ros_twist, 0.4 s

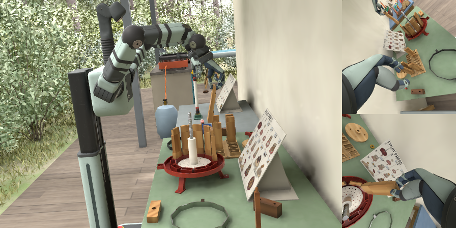R 543 -247 419, -21 -10 -97, 98 5 -22, 7, tips 13 29 104, 20 49 105, 6 49 105, -8 36 47. L 476 353 386, 0 1 -100, -37 93 1, 30, tips 12 -18 104, 20 -60 105, 6 -61 105, -8 -34 55. Base. Camera 466 -1730 686, -8 97 -24, 99 5 -10

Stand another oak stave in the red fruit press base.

right_twist: {linear: {x: -0.007, y: -0.222, z: -0.055}, angular: {x: 0.11, y: 0.11, z: -0.82}}
right_gripper: {position: 0.000}
right_thumb: {thumb_x: 0.000, thumb_y: 0.000, thumb_z: 0.000}
right_index: {index_x: 0.000, index_y: 0.000, index_z: 0.000}
right_middle: {middle_x: 0.000, middle_y: 0.000, middle_z: 0.000}
right_ring: {ring_x: 0.000, ring_y: 0.000, ring_z: 0.000}
left_twist: {linear: {x: 0.000, y: -0.001, z: 0.000}, angular: {x: 0.00, y: 0.00, z: 0.00}}
left_gripper: {position: 0.030}
left_thumb: {thumb_x: 0.000, thumb_y: 0.000, thumb_z: 0.000}
left_index: {index_x: 0.000, index_y: 0.000, index_z: 0.000}
left_middle: {middle_x: 0.000, middle_y: 0.000, middle_z: 0.000}
left_ring: {ring_x: 0.000, ring_y: 0.000, ring_z: 0.000}
cmd_vel: {linear: {x: 0.000, y: 0.000}, angular: {z: 0.000}}
